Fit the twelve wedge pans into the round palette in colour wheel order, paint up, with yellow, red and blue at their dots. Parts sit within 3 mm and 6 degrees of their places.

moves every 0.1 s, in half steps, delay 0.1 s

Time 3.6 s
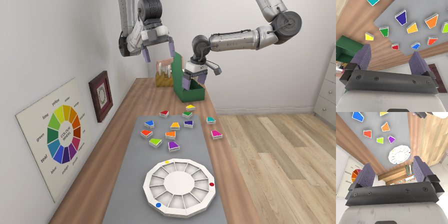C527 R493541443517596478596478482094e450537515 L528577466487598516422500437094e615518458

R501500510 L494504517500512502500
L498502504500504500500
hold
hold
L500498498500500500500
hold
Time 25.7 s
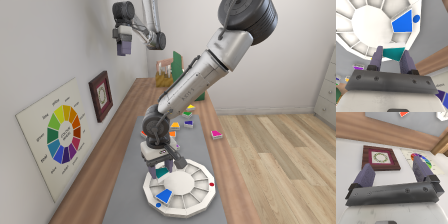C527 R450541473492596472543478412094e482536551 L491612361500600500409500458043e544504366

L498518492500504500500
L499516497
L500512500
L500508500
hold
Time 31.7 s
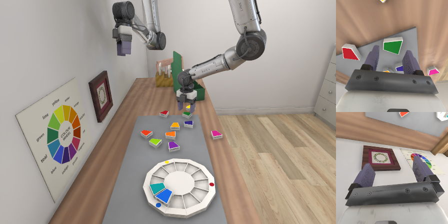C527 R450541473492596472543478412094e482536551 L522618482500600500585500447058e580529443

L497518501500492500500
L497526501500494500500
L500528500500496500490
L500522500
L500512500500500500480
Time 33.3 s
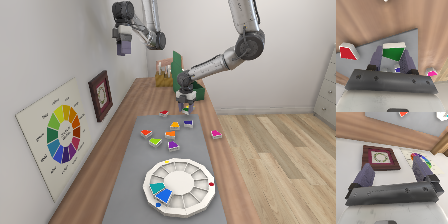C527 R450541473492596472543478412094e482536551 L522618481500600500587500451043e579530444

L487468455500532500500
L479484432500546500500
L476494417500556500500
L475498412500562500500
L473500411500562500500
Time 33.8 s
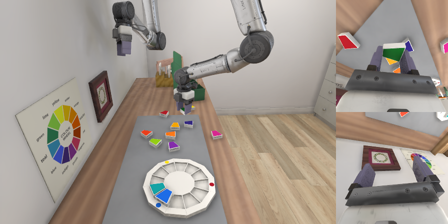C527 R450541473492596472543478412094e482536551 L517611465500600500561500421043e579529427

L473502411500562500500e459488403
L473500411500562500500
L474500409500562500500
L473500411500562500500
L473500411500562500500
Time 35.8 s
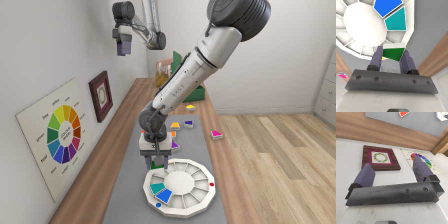C527 R450541473492596472543478412094e482536551 L489612369500600500400500507043e539501364

L497518494500508500500
L498518499
L501514498
hold
L500502500
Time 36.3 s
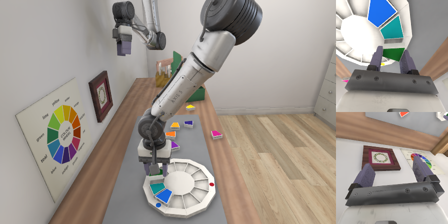C527 R450541473492596472543478412094e482536551 L488616367500600500401500513043e535503366

hold
hold
hold
L499506502
L499512502
L499520502
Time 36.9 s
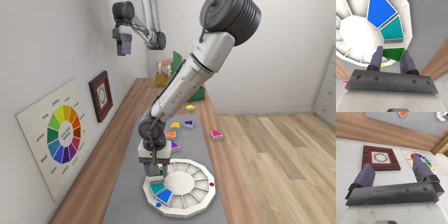C527 R450541473492596472543478412094e482536551 L488617368500600500401500513043e535504367

L500526500
L502524501
L500518500
L501512498
L499510502
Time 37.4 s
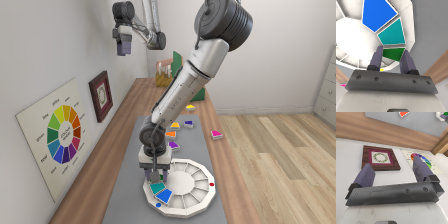C527 R450541473492596472543478412094e482536551 L488623367500600500401500513043e533507370

hold
L502502501500500500500
hold
hold
L502502501500500500515
hold
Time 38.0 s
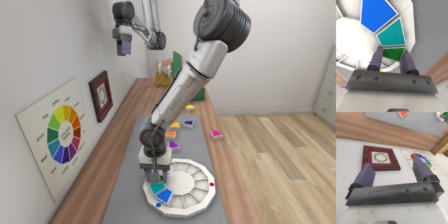C527 R450541473492596472543478412094e482536551 L488623368500600500401500513043e532508371

hold
hold
hold
hold
L500498500
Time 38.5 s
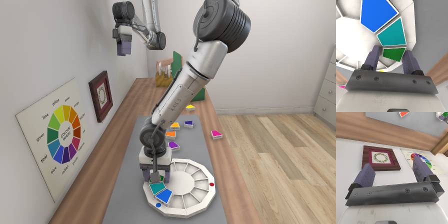C527 R450541473492596472543478412094e482536551 L488623368500600500401500513058e532508371

L500490500
L500482500
L499468502
L498460508502502501500
L497466526502506501500
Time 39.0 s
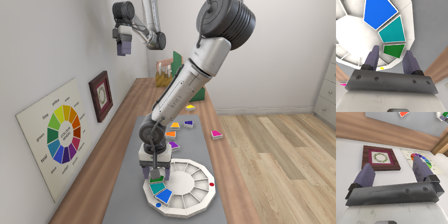C527 R450541473492596472543478412094e482536551 L488619368500600500401500513058e534506368

L493476552500512500500e502488489
L489488579500518500500
L487496594500522500500
L488500604500524500500
L487500606500526500500
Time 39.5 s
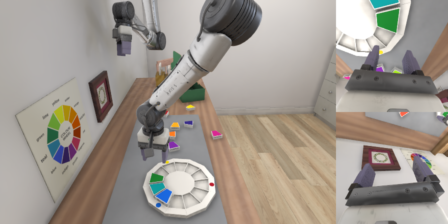C527 R450541473492596472543478412094e482536551 L486613384500600500403500526058e535504367

L488500604500526500500
L488502601500524500500
L487508594501522498500
L489516579501518498500
L495520553500512500500
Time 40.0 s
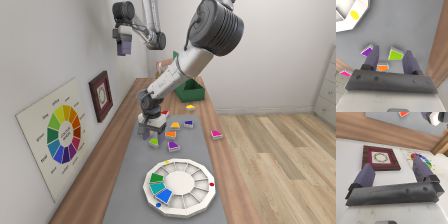C527 R450541473492596472543478412094e482536551 L483614412500600500412500547058e528511375

L498518527500506500500
L499512506
L499506502
L500504500
hold
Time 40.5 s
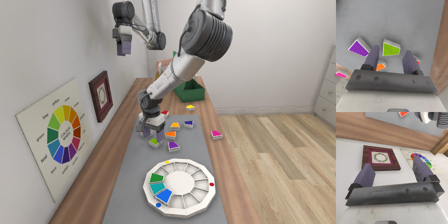C527 R450541473492596472543478412094e482536551 L482618419500600500415500552058e525515380

hold
hold
hold
L501508498500498500500
L501516498500494500500
L500524500
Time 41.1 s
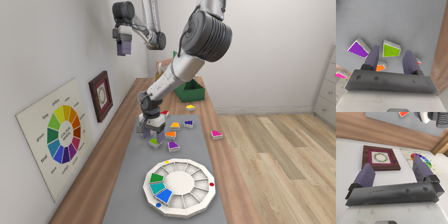C527 R450541473492596472543478412094e482536551 L482620419500600500414500551058e525516380

L500528500500498500490
L500520500
L500510500500500500480
L500504500
L500502500
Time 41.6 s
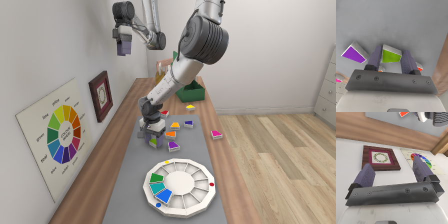C527 R450541473492596472543478412094e482536551 L482625419500600500413500550045e524518384

hold
L500500500
L500490500
L500476500
L501458498500498500500
L500448496500494500500
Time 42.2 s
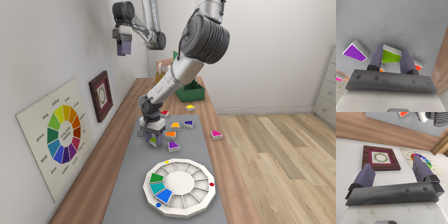C527 R450541473492596472543478412094e482536551 L482622419500600500413500550043e525517383

L502454489500482500500
L505466484500468500500
L508482479500454500500
L507494472500444500500e527498493
L507500467500440500500
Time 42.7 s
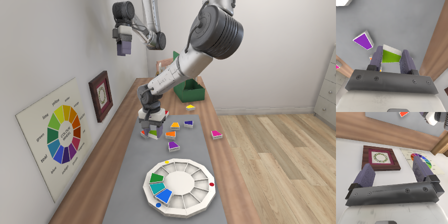C527 R450541473492596472543478412094e482536551 L483612416500600500404500528043e531513376

L506500469500438500500
L509500468500436500500
L509500468500438500500
L509500468500438500500
L506500469500438500500
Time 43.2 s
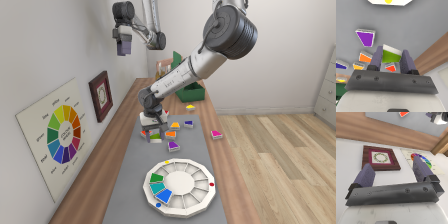C527 R450541473492596472543478412094e482536551 L485612407500600500405500470043e540514376

L506502469500438500500
L506500469500438500500
L509500468500438500500
L509500468500438500500
L508500470500438500500
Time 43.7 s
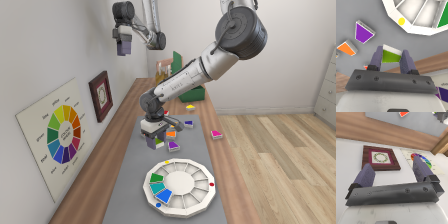C527 R450541473492596472543478412094e482536551 L487612399500600500439500421043e547514377

L508500470500438500500e517500503
L508500470500438500500e515500502
L507500467500436500500
L507500467500438500500
L507500467498438499500
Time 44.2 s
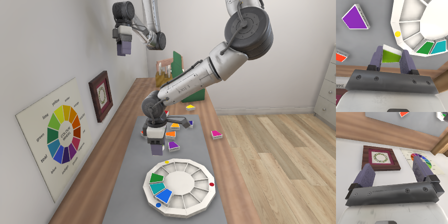C527 R450541473492596472543478412094e482536551 L489612390500600501494501400043e552515378

L506500469498438499500
L508500470500438500500
L508500470500438500500
L508500470500438500500
L506500473500444500500
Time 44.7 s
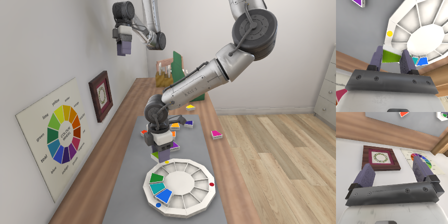C527 R450541473492596472543478412094e482536551 L491612381500600500551500414043e556516381

L507502476500454500500
L505508484499470502500
L502514492499484502500
L499516497
L498516499
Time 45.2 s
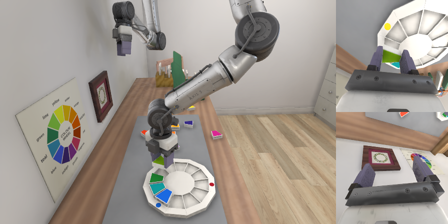C527 R450541473492596472543478412094e482536551 L493613376500600500579500439043e558518384

L500512500
L500506500500500500500
hold
hold
L500500500
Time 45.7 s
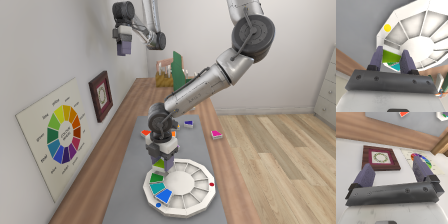C527 R450541473492596472543478412094e482536551 L493616376500600500580500439043e556519385

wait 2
L498506499
L498514499
L498520499
L500524500
L500522500e484506504
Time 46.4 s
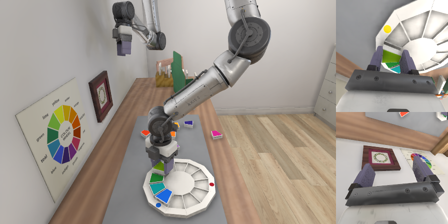C527 R450541473492596472543478412094e482536551 L492620376500600500580500439043e554520386

L500518500
L500512500
hold
hold
L500504500500500500515
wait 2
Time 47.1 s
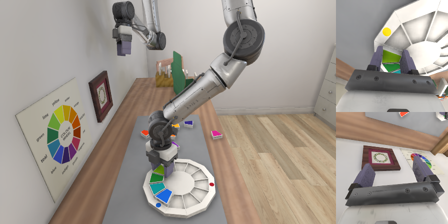C527 R450541473492596472543478412094e482536551 L492623376500600500579500439043e552521387

hold
hold
hold
L500496500
L500490500
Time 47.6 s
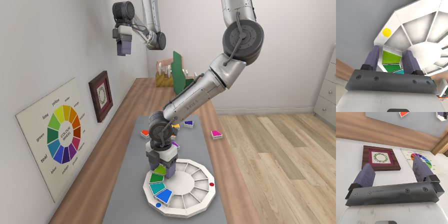C527 R450541473492596472543478412094e482536551 L492623376500600500579500439058e551522387

L502480501
L502466501
L503458506500502500500
L509464528500512500500
L517474551500522500500
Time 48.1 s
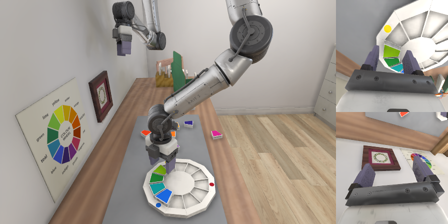C527 R450541473492596472543478412094e482536551 L493616376500600500579500439058e556519384

L523486576499532502500
L528496592496540502500
L530500600498542503500
L529500602498542503500e522504515
L530500600498544503500
